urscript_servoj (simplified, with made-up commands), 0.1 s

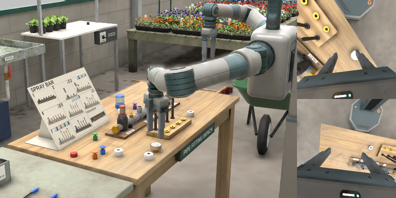R joints 106 59 -87 130 -72 97 -107, 439 -280 269, 0 0 -100, 0 100 0, 128. L joints 88 72 -101 127 82 -80 115, 448 379 73, 1 0 -100, -85 52 -1, 76. Torso joints 689. Base. Camera -354 2110 842, 41 -86 -31, -90 -44 0
right: servoj([1.8552, 1.0296, -1.5160, 2.2762, -1.2645, 1.6987, -1.8708])
right: rq_move(0)
left: servoj([1.5374, 1.2559, -1.7560, 2.2233, 1.4251, -1.3981, 2.0046])
left: rq_move(104)
set_torso([0.689])
set_base([0.000, 0.000, 0.0000])

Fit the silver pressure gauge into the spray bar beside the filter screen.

right: servoj([1.8545, 1.0288, -1.5167, 2.2747, -1.2656, 1.6989, -1.8717])
left: servoj([1.5273, 1.2685, -1.7594, 2.2198, 1.4159, -1.3922, 2.0122])
set_base([0.000, 0.000, 0.0001])
